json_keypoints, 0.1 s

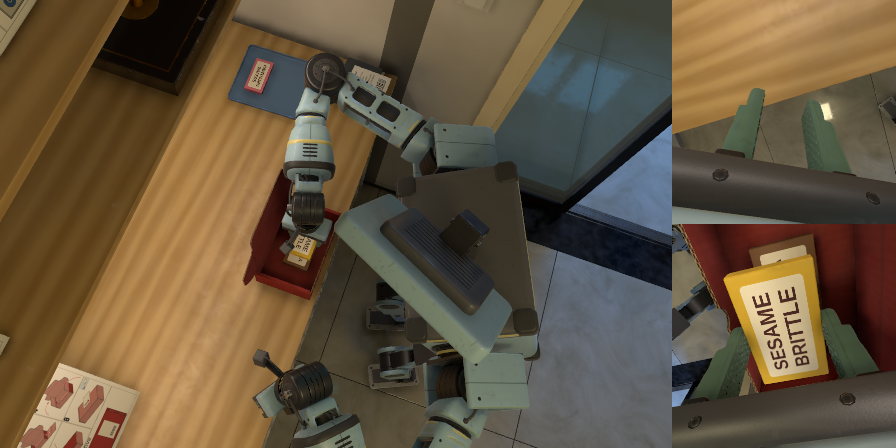R 363 -142 116, 0 0 -100, 93 -37 0, 59. L 451 251 260, 38 0 -93, -76 -57 -31, 33. Base. Camera 405 348 1591, -8 -33 -94, -100 3 7
{"right": {"points": [363.5, -141.7, 236.0, 326.1, -127.5, 116.1, 400.0, -156.6, 115.9]}, "left": {"points": [406.1, 250.6, 370.6, 431.4, 235.8, 251.3, 471.5, 265.8, 267.8]}, "base": [0.0, 0.0, 0.000]}

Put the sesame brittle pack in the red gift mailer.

{"right": {"points": [371.4, -140.4, 201.0, 338.2, -127.5, 81.0, 404.7, -153.8, 81.0]}, "left": {"points": [406.6, 250.7, 370.6, 431.9, 235.9, 251.3, 472.0, 265.9, 267.7]}, "base": [0.0, 0.1, 0.000]}
